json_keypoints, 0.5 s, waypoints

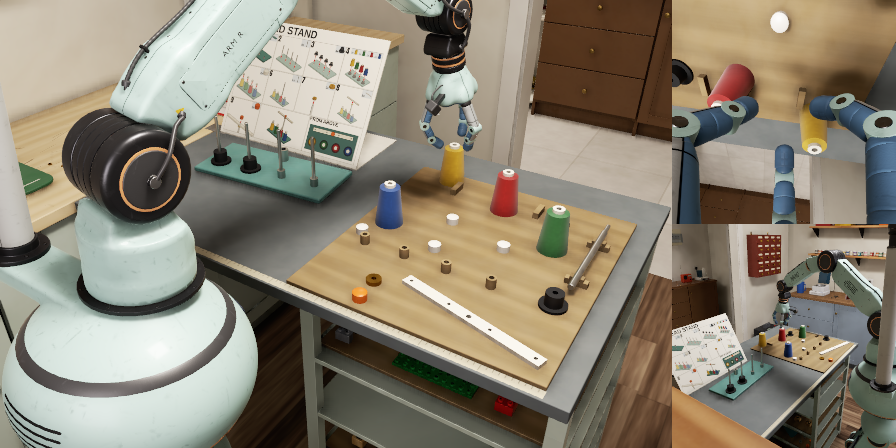R 631 -150 168, 17 -9 -98, 41 91 -2, 48, tips 0 -32 146, 28 16 146, -28 16 147. Base. Camera -457 -629 707, 69 49 -53, 57 -82 -2
{"arm": {"points": [610.9, -138.8, 285.9, 616.9, -180.9, 168.7, 644.8, -119.1, 167.5], "thumb": [0.0, -31.7, 146.1], "index": [27.7, 16.0, 146.4], "middle": [-27.5, 16.4, 146.7]}, "base": [0.0, 0.0, 0.000]}

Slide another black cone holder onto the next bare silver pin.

{"arm": {"points": [656.4, -319.9, 212.5, 672.9, -366.7, 98.0, 697.1, -303.0, 95.8], "thumb": [0.0, -32.7, 146.1], "index": [27.7, 15.9, 146.3], "middle": [-27.8, 16.6, 146.8]}}
